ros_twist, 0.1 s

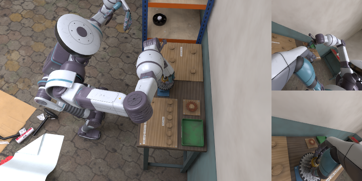R 640 31 952, 1 1 -100, 72 -69 0, 40, tips 22 25 153, 34 83 155, 9 86 155. L 296 269 1151, -40 -86 -31, -92 35 20, 119, tips 21 14 152, 30 -130 154, 6 -130 154. Base. Camera 604 -826 2341, -9 47 -88, 99 14 -2

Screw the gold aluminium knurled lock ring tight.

right_twist: {linear: {x: 0.006, y: 0.002, z: -0.002}, angular: {x: -0.01, y: -0.02, z: 1.00}}
right_gripper: {position: 0.044}
right_thumb: {thumb_x: 0.001, thumb_y: -0.024, thumb_z: 0.000}
right_index: {index_x: 0.000, index_y: 0.025, index_z: 0.000}
right_middle: {middle_x: 0.000, middle_y: 0.027, middle_z: -0.001}
left_twist: {linear: {x: 0.000, y: 0.000, z: 0.000}, angular: {x: 0.00, y: 0.00, z: 0.00}}
left_gripper: {position: 0.119}
left_thumb: {thumb_x: 0.000, thumb_y: 0.000, thumb_z: 0.000}
left_index: {index_x: 0.000, index_y: 0.000, index_z: 0.000}
left_middle: {middle_x: 0.000, middle_y: 0.000, middle_z: 0.000}
cmd_vel: {linear: {x: 0.000, y: 0.000}, angular: {z: 0.00}}
